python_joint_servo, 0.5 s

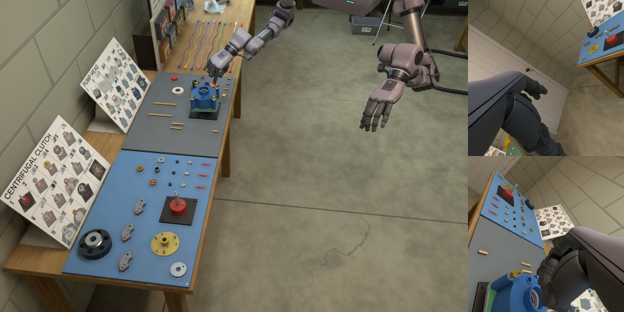R joints -23 17 117 -11 -42 14, 408 -379 193, 29 -26 -92, 96 2 29, 0, tips 23 42 81, 21 48 125, 5 43 74, -11 40 66, -27 38 60. L joints 11 34 126 25 -82 1, 522 386 407, 26 20 -94, -95 24 -21, 96, tips 15 12 123, 26 -105 124, 5 -106 125, -16 -106 122, -40 -102 103. Torso joints 738. Base. Camera 1569 616 1213, -57 -43 -70, -61 80 0
right.servo_j([-0.406, 0.291, 2.043, -0.195, -0.732, 0.251])
right.gripper.move(0.000)
right.move_thumb(0.023, 0.042, 0.081)
right.move_index(0.021, 0.048, 0.125)
right.move_middle(0.005, 0.043, 0.074)
right.move_ring(-0.011, 0.040, 0.066)
right.move_little(-0.027, 0.038, 0.060)
left.servo_j([0.200, 0.601, 2.200, 0.442, -1.430, 0.026])
left.gripper.move(0.096)
left.move_thumb(0.015, 0.012, 0.123)
left.move_index(0.026, -0.105, 0.124)
left.move_middle(0.005, -0.106, 0.125)
left.move_ring(-0.016, -0.106, 0.122)
left.move_little(-0.040, -0.102, 0.103)
torso.move(0.738)
base.move(0.000, 0.000, 0.000)

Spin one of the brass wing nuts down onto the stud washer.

right.servo_j([-0.535, 0.423, 1.837, -0.412, -0.530, 0.993])
right.move_thumb(0.021, 0.043, 0.080)
right.move_index(0.020, 0.047, 0.124)
right.move_middle(0.005, 0.043, 0.075)
left.servo_j([0.201, 0.599, 2.200, 0.439, -1.431, 0.024])
